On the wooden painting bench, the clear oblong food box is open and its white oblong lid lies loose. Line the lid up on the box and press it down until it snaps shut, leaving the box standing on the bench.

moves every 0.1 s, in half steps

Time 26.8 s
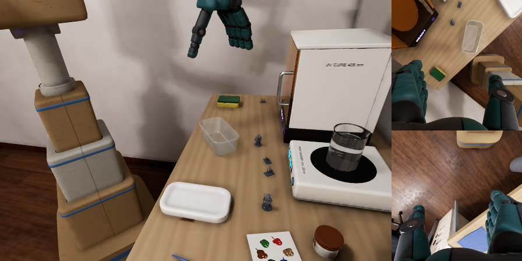C530 R392560293500600500587500550156t500404681i543593684m514593684r486593684l457593684e345493361 L518537447500600500413500451156t500597680i543407683m514407683r486407683l457407683e492477526

R496496504 L496496502t500499500i500501500m500501500r500501500l500501500
L494498490498486500500t500494500i500506500m500506500r500506500l500506500
L491502474498466500500t500488500i500512500m500512500r500512500l500512500
L486506453498444502500t500488500i500512500m500512500r500512500l500512500
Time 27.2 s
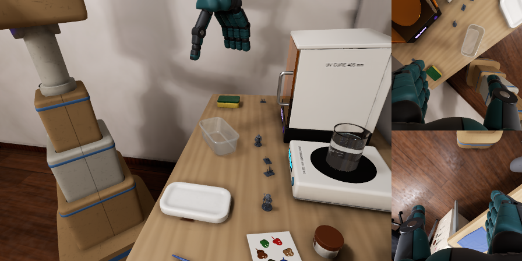C530 R392560293500600500587500550156t500404681i543593684m514593684r486593684l457593684e345493361 L517538443500600499423499436149t500590681i543415684m514415684r486415684l457415684e492481524

L481508437498426502500t500489500i500511500m500511500r500511500l500511500
L479510429498418502500t500490499i500511500m500511500r500511500l500511500
L477510429500416502500t500490499i500511500m500511500r500511500l500511500
L477510429500416502500t500490500i500509500m500509500r500509500l500509500
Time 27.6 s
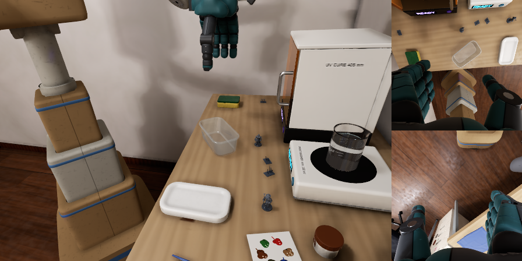C530 R392560293500600500587500550156t500404681i543593684m514593684r486593684l457593684e345493362 L513541428498600498476497403125t500578681i543428684m514428684r486428684l457428684e488496507

L477510429500416502500t500496500i500504500m500504500r500504500l500504500
L479510429500416502500t500496500i500503500m500503500r500503500l500503500
L479510429500416502500t500501500i500499500m500499500r500499500l500499500
L479510429500416504500t500496500i500501500m500501500r500501500l500501500
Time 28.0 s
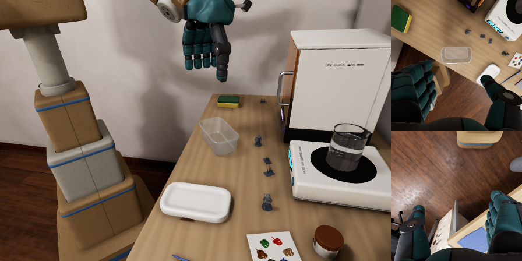C530 R392560293500600500587500550156t500404681i543593684m514593684r486593684l457593684e345493362 L509545411497600497540498408118t500575681i543430684m514430684r486430684l457430684e482506488

L479512429500416504500t500498500i500501500m500501500r500501500l500501500
L479512429502416504500i500501500m500501500r500501500l500501500
L479510429502416504500t500493501i500503500m500503500r500503500l500503500
L480508427504416502500t500499500i500501500m500501500r500501500l500501500
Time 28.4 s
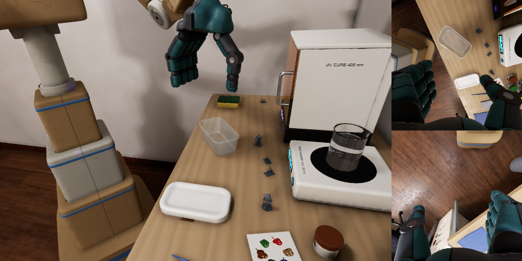C530 R392560293500600500587500550156t500404681i543593684m514593684r486593684l457593684e345493362 L506548395496600496587502452114t500571681i543432684m514432684r486432684l457432684e476509471

L477508429504416502500t500494500i500502500m500502500r500502500l500502500
L477508429504416504500t500502499i500499500m500499500r500499500l500499500
L479510429506416504500t500501499
L479510429506416504500
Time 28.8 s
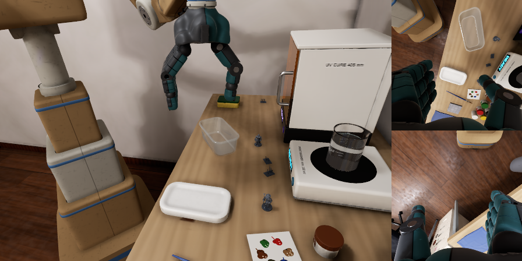C530 R392560293500600500587500550156t500404681i543593684m514593684r486593684l457593684e345493362 L502551379494600498599506515113t500571680i543432684m514432684r486432684l457432684e470507455

L479510429506418502500
L481510429504418502500
L479508431504416502500
L479508431504416502500
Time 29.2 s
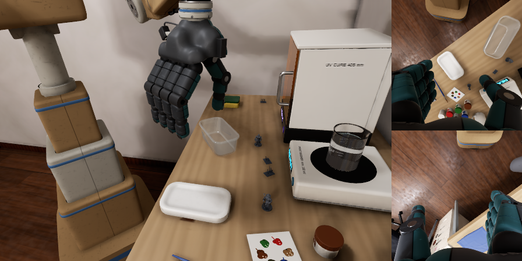C530 R392560293500600500587500550156t500404681i543593684m514593684r486593684l457593684e345493362 L498555363493600499570506572114t500571680i543431684m514431684r486431684l457431684e466501440

L479508431502418500500
L483508441500428500500
L486504457500446500500
L493500478498468500500
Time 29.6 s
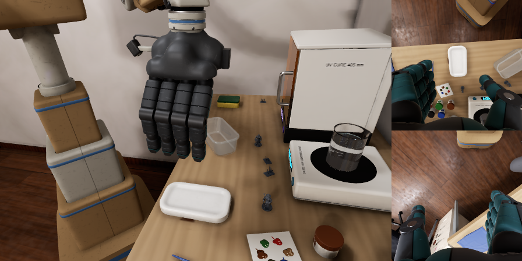C530 R392560293500600500587500550156t500404681i543593684m514593684r486593684l457593684e345494362 L495557350493600498528504596114t500571680i543431684m514431684r486431684l457431684e462492428

L496496494496488500500
hold
hold
L498496506
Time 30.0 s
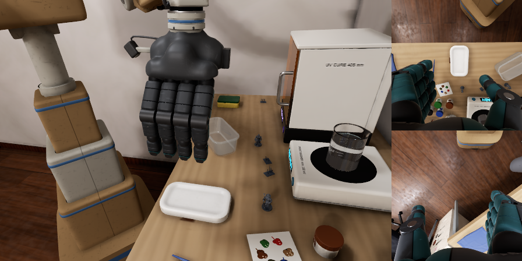C530 R392560293500600500587500550156t500404681i543593684m514593684r486593684l457593684e345494362 L495557350493600496525505597114t500571680i543431684m514431684r486431684l457431684e462492428

R498500504 L498500504
R498512504e512496491 L498512504e501494484
R498526504e510514490 L496526506e501512484
R498540506e510524490 L496540508e501524486
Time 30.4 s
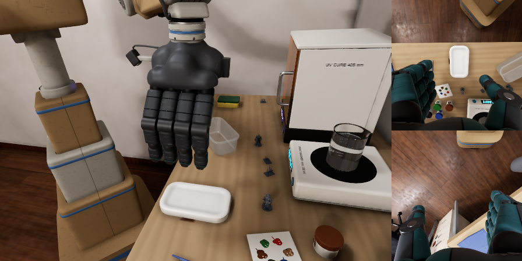C530 R392565293500600501587500550156t500404681i543593684m514593684r486593684l457593684e345497362 L495562350493600496526505597114t500571680i543431684m514431684r486431684l457431684e462495428

R498546504e512522491 L498546504e499522484
R498546504e512522491 L498546504e501520484
R498538504e510522490 L496538504e501522484
R498534506e510524490 L496532504e501522486
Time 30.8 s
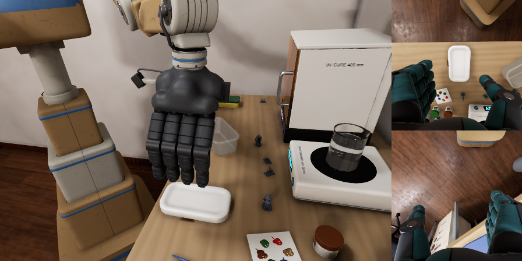C530 R392576293500600500587500550156t500404681i543593684m514593684r486593684l457593684e345506362 L495572350493600496526505596114t500571680i543431684m514431684r486431684l457431684e462504428

R496532506e510524490 L498534506e501522486
R496536506e510522490 L498536506e501520484
R498534504e510520490 L498534506e501520484
R498534504e512520491 L498534504e501520484
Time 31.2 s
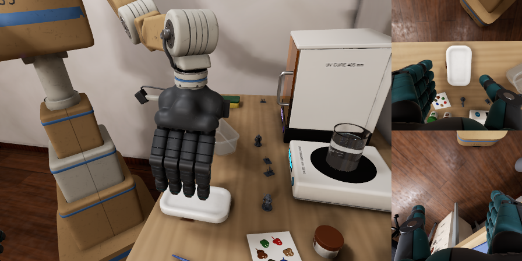C530 R392584293500600500587500550156t500404681i543593684m514593684r486593684l457593684e345515362 L495581350493600496526505596114t500571680i543431684m514431684r486431684l457431684e462513428

R498532504e510522490 L498532504e501520484
R498528504e510524490 L498528504e503522486
R498518504e508522490 L498518504e503520486
hold
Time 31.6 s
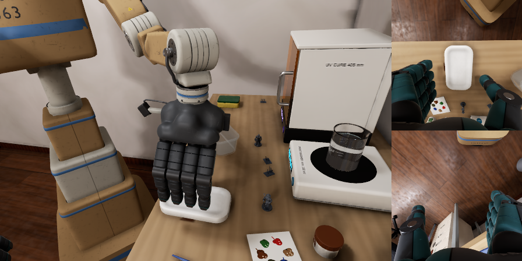C530 R392591293500600500587500550156t500404681i543593684m514593684r486593684l457593684e345524362 L495587350493600496526505596114t500571680i543431684m514431684r486431684l457431684e462522428

hold
hold
hold
L496498504
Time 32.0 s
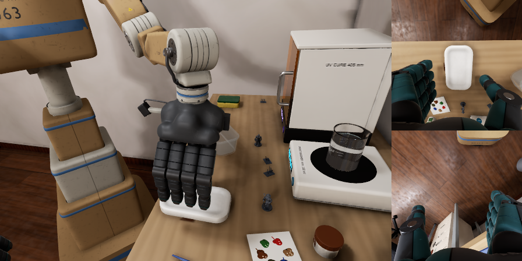C530 R392590293500600500587500550156t500404681i543593684m514593684r486593684l457593684e345524362 L495587350493600496526505596114t500571680i543431684m514431684r486431684l457431684e462522428

L496500504
L496520506500500498500
L498542508
L496554508500500498500
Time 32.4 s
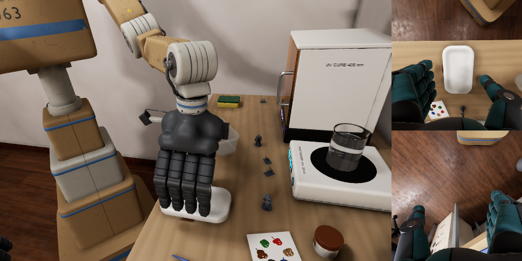C530 R392590293500600500587500550156t500404681i543593684m514593684r486593684l457593684e345524362 L495594350494600497526505597114t500571680i543431684m514431684r486431684l457431684e461523428

L498554506500500498500
L498544506
L498530504
L496518504
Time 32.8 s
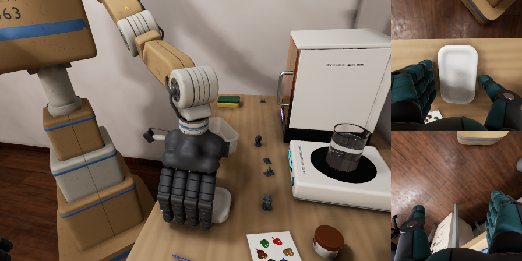C530 R392590293500600500587500550156t500404681i543593684m514593684r486593684l457593684e345524362 L495604350494600497526504597114t500571680i543431684m514431684r486431684l457431684e460521425

L496510508
L496502508
hold
hold
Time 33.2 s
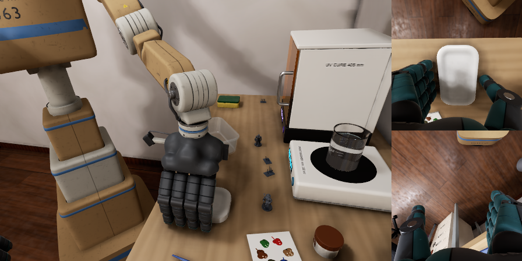C530 R392590293500600500587500550156t500404681i543593684m514593684r486593684l457593684e345524362 L495605350495600498526504597114t500571680i543431684m514431684r486431684l457431684e460519424

Lt500496501i500502500m500502500r500502500l500502500
Lt500491501i500508500m500508500r500508500l500508500
Lt500487501i500511500m500511500r500511500l500511500
Lt500487500i500511500m500511500r500511500l500511500
Lt500488500i500511500m500511500r500511500l500511500
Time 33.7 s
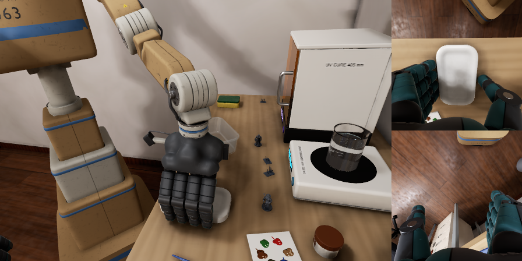C530 R392590293500600500587500550156t500404681i543593684m514593684r486593684l457593684e345524362 L495605350496600498526503597100t500566680i543441684m514441684r486441684l457441684e460519424

Lt500489500i500505500m500505500r500505500l500505500
Lt500499500i500499500m500499500r500499500l500499500
Lt500491501i500501500m500501500r500501500l500501500
Lt500484500i500505500m500505500r500505500l500505500
Lt500477499i500508499m500508499r500508499l500508499
L494498506
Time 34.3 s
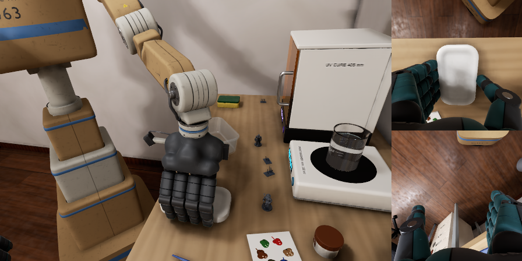C530 R392590293500600500587500550156t500404681i543593684m514593684r486593684l457593684e345524362 L495605350496600498526503597092t500562680i543444684m514444684r486444684l457444684e460519424

L496488510t500478499i500509500m500509500r500509500l500509500
L499472514498504502500
L503452520498510500500i500510500m500510500r500510500l500510500
L505434526498518500500
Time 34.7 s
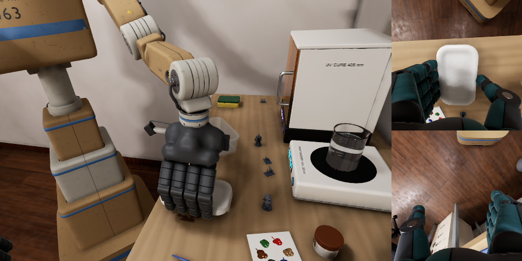C530 R392590293500600501587500550156t500404681i543593684m514593684r486593684l457593684e345524362 L496598352495600497531504595092t500562680i543444684m514444684r486444684l457444684e461524428

L510428545500528500500
L519428557500536500500
L526446573500540500500
L532464586502540500500
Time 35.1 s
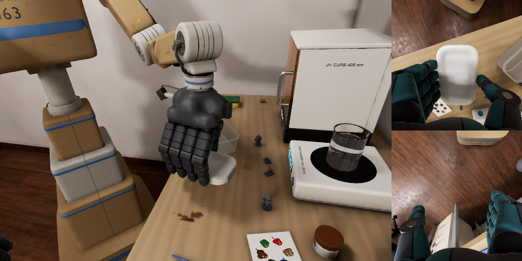C530 R392590293500600501587500550156t500404681i543593684m514593684r486593684l457593684e345524362 L500585366496600497556505583092t500562680i543444684m514444684r486444684l457444684e465531440

L533482594504540500500
L535490594502540500500
L535498594502538502500
L535502594502538502500
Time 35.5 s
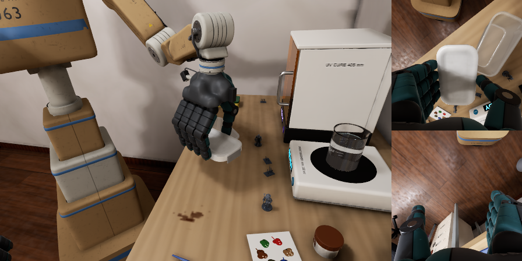C530 R392590293500600501587500550156t500404681i543593684m514593684r486593684l457593684e345524362 L508584386495600499578505563092t500562680i543444684m514444684r486444684l457444684e472537456

L535504594502540500500
L534506590502538500500
L526506575502530500500
L519506557502524500500
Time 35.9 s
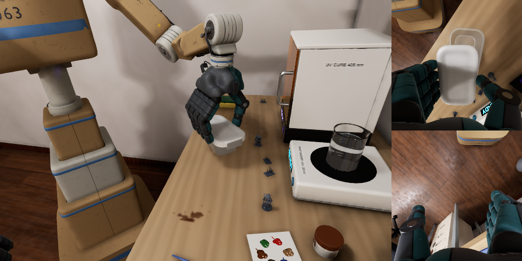C530 R392590293500600500587500550156t500404681i543593684m514593684r486593684l457593684e345523361 L515586403495600501592504540092t500562680i543444684m514444684r486444684l457444684e478538473

L510504535502516500500
L505500520502508500500
L502496510
hold
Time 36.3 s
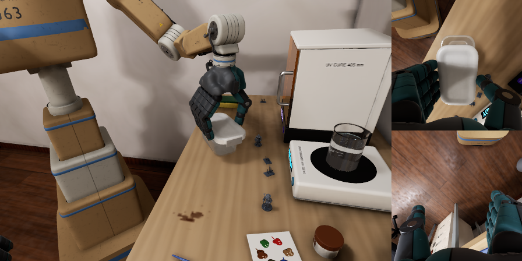C530 R392590293500600500587500550156t500404681i543593684m514593684r486593684l457593684e345523361 L516587407495600502594504534092t500562680i543444684m514444684r486444684l457444684e479538477

L498498502500500500500
hold
L496496502
hold
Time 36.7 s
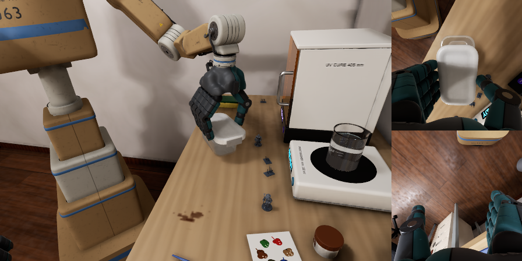C530 R392590293500600500587500550156t500404681i543593684m514593684r486593684l457593684e345523361 L516587407495600502594504534092t500562680i543444684m514444684r486444684l457444684e479538477

L498496504
L501498512502502506500
L503500520501504514500
L501504524501504514500
